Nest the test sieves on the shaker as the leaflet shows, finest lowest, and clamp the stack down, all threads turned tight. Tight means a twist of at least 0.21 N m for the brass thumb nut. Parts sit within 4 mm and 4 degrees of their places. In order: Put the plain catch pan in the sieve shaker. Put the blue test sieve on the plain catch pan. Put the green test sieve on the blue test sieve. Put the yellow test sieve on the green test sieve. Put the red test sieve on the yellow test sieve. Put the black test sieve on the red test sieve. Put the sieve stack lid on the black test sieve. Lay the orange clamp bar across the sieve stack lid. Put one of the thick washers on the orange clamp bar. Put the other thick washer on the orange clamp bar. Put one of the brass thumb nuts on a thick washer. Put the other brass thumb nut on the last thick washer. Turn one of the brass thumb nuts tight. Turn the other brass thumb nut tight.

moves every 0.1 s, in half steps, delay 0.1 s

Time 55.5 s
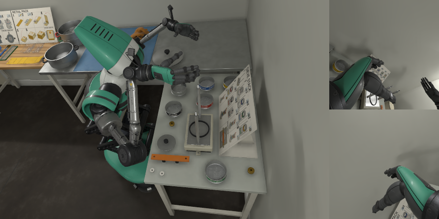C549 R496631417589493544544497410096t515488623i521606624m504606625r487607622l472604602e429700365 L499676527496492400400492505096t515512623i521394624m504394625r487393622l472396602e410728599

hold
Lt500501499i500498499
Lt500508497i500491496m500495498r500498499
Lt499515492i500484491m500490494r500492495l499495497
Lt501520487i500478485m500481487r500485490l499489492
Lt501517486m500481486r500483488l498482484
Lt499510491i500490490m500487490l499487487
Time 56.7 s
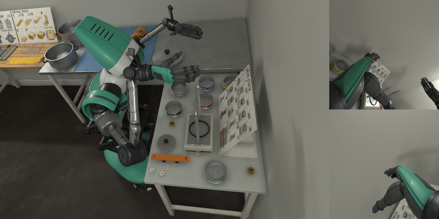C549 R496631417589493544544497410096t515488623i521606624m504606625r487607622l472604602e430701366 L499676527496492400400492505096t515536606i521370607m504369608r487370605l470378587e411729599

R492458502e531502545 L494460502e518498483
R492444502e529490554 L494446502e520484482
R494436502e526480559 L496438501e521472484
R498444501e516478552 L498444501e515466488
R502454499e505480542 L500454500e507466488
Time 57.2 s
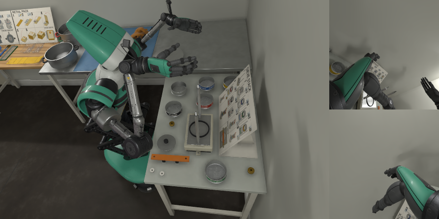C549 R494618418589492545544496410096t515488623i521606624m504606625r487607622l472604602e437697378 L497664528496491400400493505096t515536606i521370607m504370608r487369605l470377586e415724595

R504456499e503480541 L502456499e507464488
R502456499e501478543 L502456499e507464488
R502458501e504480546 L502458499e507464488
R504462501e504486553 L504462499e508470485
R506472500e504494559 L504472499501500502500e505476480
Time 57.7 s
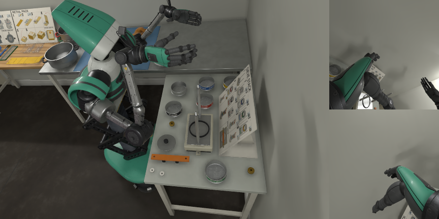C549 R495607417589493544544496410096t515488623i521606624m504606625r487607622l472604602e438692390 L498653528496491400400493505096t515536606i521370607m504370608r487369605l470377586e417716592

R508488498e504506559 L506488498e504490478
Re505512540 Le502502485
R502504499
hold
hold
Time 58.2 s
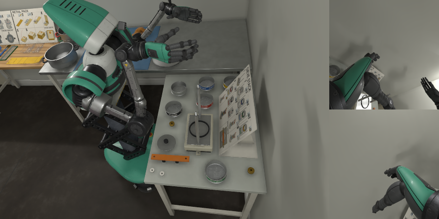C549 R496606417589493544544496410096t515488623i521606624m504606625r487607622l472604602e439693398 L499651527496491400400492505096t515536606i521370607m504370608r487369605l470377586e418715589

R498496501
L496504499503502497500t500496504i500505504m500505504r500505504l502505505
L495522497508510490500t500490509i500510509m500510509r500510508l502505506
L495546495515518479500t500491508i500502502m500501500r500506505l500501501
L494570491523528469500t500492505i500504502m500502500r500505504l500500499
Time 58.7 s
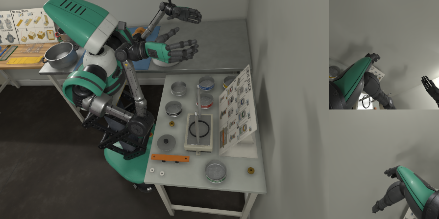C549 R496605417589493544544496410096t515488623i521606624m504606625r487607622l472604602e439693398 L498654527491495401400497509096t515530612i521376613m504376614r487376610l472383592e418717587

L489584491529534463500t500501499i500504503m500504503l500502502
L487590489530536459500t500501499i500504504m500504504r500504503
L486590487530536459500t500499500i500503503m500504504
L486592485530536459500t500497502i500503502m500503503
L486590485532538458500t500497502i500503502m500501501
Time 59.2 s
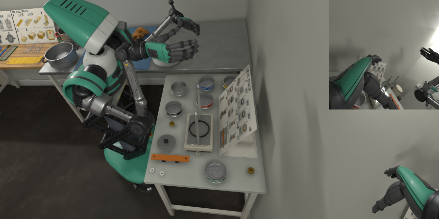C549 R496605417589493544544496410096t515488623i521606624m504606625r487607622l472604602e439693398 L494676525466525409411523540096t515526615i521380616m504379616r487381614l472384593e422721581

L486590485532538458500t500488505i500509504m500505501
L486590485532536458500t500499500i500501500m500501500
L483590484532536458500
L481590484532536458500i500496498
L481590484532536458500
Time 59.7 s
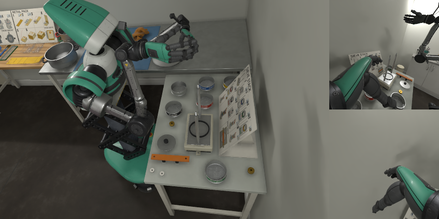C549 R496605417589493544544496410096t515488623i521606624m504606625r487607622l472604602e439693398 L489701522456560434441536572096t515523616i521384617m504382618r487381614l472384594e425721579

L481592484530536459500t500501500i500499500
L481592484530536459500
L479592483532536458500
L479592483532536458500
L477594483530536459500
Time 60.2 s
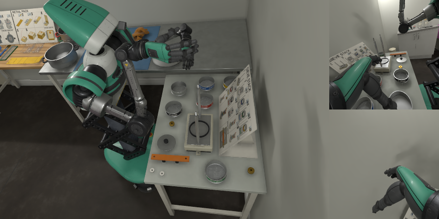C549 R496605417589493544544496410096t515488623i521606624m504606625r487607622l472604602e439693398 L485725519467588466480528594096t515524616i521382617m504382618r487381614l472384594e425721580

L477594483530536459500
L479588485529534461500
L482578486525530464500
L485562490519524472500
L488542493514516482500
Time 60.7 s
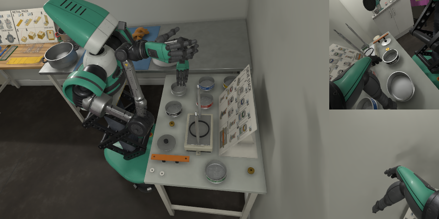C549 R496605417589493544544496410096t515488623i521606624m504606625r487607622l472604602e439693398 L480748517493600495515506599096t515524616i521382617m504382618r487381614l472384594e420721581

L493522496508510490500
L496510499
L500504500501502498500
L500502500
hold
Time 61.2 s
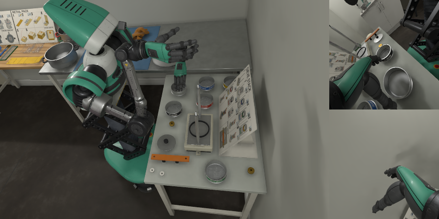C549 R496605417589493544544496410096t515488623i521606624m504606625r487607622l472604602e439693398 L480753517500600500522500598096t515524616i521382617m504382618r487381614l472384594e420721582

hold
hold
L493510506
L487522512499500498500
L485532514
L487536512
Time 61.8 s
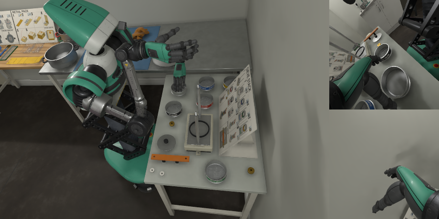C549 R496605417589493544544496410096t515488623i521606624m504606625r487607622l472604602e439693398 L478756518500600500522500598096t515524616i521382617m504382618r487381614l472384594e416721583

L494538508
L497536503t500499501i500503502m500502502r500502502l500503502
L500530500t500495503i500505503m500504503r500504503l500505504
L499522498i500505503m500505503r500505503
L500512500i500505503m500505503r500505503l500504503
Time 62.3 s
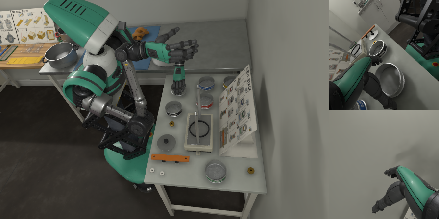C549 R496605417589493544544496410096t515488623i521606624m504606625r487607622l472604602e439693398 L477765519500600500522500598096t515521618i521386619m504385620r487385617l472388597e414722582

Lm500504503r500504503l500503502
Lt500499501
Lt500498501
hold
Lt500494502i500504502m500503501r500506502l500505504
Lt500496503i500504503m500506502
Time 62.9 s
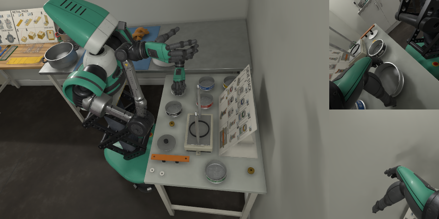C549 R496605417589493544544496410096t515488623i521606624m504606625r487607622l472604602e439693398 L477765519500600500522500598096t515517620i521390621m504389623r488389620l472391599e414722582

Lt500492504i500509504m500511502r500511502l500508505
Lt500491503i500503501m500512501r500507501l501508504
Lt500494502m500499500r500502500l500502501
Lt500483504i500507502m500501501
Lt500473504i500512503m500504501
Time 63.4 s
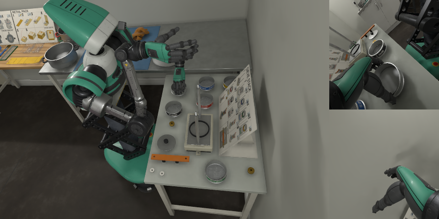C549 R496605417589493544544496410096t515488623i521606624m504606625r487607622l472604602e439693398 L477765519500600500522500598096t515514622i521393623m504394625r488398622l472400605e414722582

Lt500472504i500513504m500507501
Lt501471504i499518505m500512501r500503500l500501500
Li499519505m500513501r500505501l500502501
Lt501473504i499520505r500506501
Li499519505
hold
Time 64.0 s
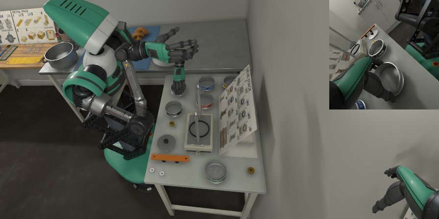C549 R496605417589493544544496410096t515488623i521606624m504606625r487607622l472604602e439693398 L477765519500600500522500598096t515512623i521393624m504395625r487399622l472401605e414722582

hold
L501482502t500470505m501510501
L500462500500498500500
L501440487500494500500
L502432470500484500500
L508440440500468500500t499470505i499516504
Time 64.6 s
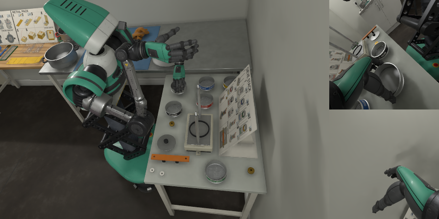C549 R496605417589493544544496410096t515488623i521606624m504606625r487607622l472604602e439693398 L477757518500600500519500598096t515513623i521394624m504395625r487400622l472401605e416721583

L511456410500452500500
L512468391498442501500e516538446
L513470387498440501500e519542433
L513472387498440501500e525542423
L510472385500442500500e530538413
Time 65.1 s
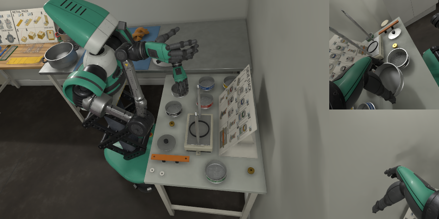C549 R496605417589493544544496410096t515488623i521606624m504606625r487607622l472604602e439693398 L479747495499600500476500597096t515512623i521394624m504395625r487400622l472401605e421729570

L506476384499446498500e530534405
L503480383499454498500e529528399
L499488382499464498500t502486500i500508501m500505500r500502500l500502501
L496492387500474500500t501521496i501491497m500499499r500500499l500495497
L494496425500486500500t500520496i501492497l500499499
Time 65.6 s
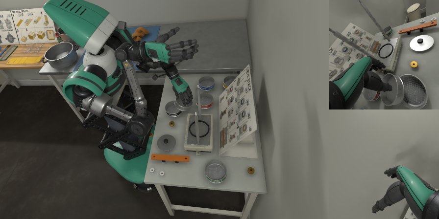C549 R496605417589493544544496410096t515488623i521606624m504606625r487607622l472604602e439693398 L480743466500600500439499580057t515481628i520412628m504406626r487403622l472402605e428735545

Lt500520498i500491498m500498500l500502501
L499500498t500496500i500502500m500503500
Lt500501500i500501500m499500500l500501501
Lt500501499m500499500l501501501
Lm500498500
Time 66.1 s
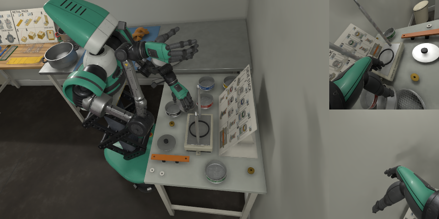C549 R496605417589493544544496410096t515488623i521606624m504606625r487607622l472604602e439693398 L480742459500600500436500577078t515499626i521405626m504405625r487403621l472402605e429735541

L501500504499504502500t500507499i500494500m500494500r500496500l500498499
L500500515495514505500t500511498i500492499m500489500r500491500l500493496
L502500531492526510500t500515495i500486495m500485496r500486497l499487492
L505500542488540516500t500516493i500484492m500486494r500484493l500485489
L511502549485548521500t499512493i500486493m500488493r500487493
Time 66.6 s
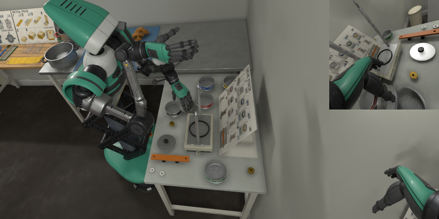C549 R496605417589493544544496410096t515488623i521606624m504606625r487607622l472604602e439693398 L480742463494600497446499584096t515514622i521395624m504391624r487391620l473395602e430734546

L515504548482554524500i500490494
L520506544482554524500t500503498i500493495l499495496
L526506536482554524500i500493495l499497497
L531510529482554524500l499497497
L537512521482554524500i500495496
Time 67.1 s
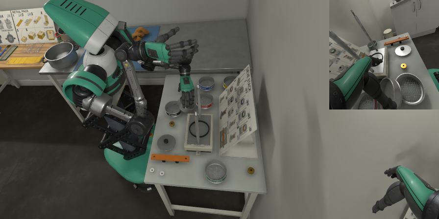C549 R496605417589493544544496410096t515488623i521606624m504606625r487607622l472604602e439693398 L484744473472595491489507599096t515524616i521384620m504381618r487381614l473387596e439729549

L540516516482554524500i501496497
L541518514483556521500i501496497e581440461
L539518512485552521500i501496497e586424464
L537514513486544518500i500496497e580418460
L530512511490536515500i500496497e561428448
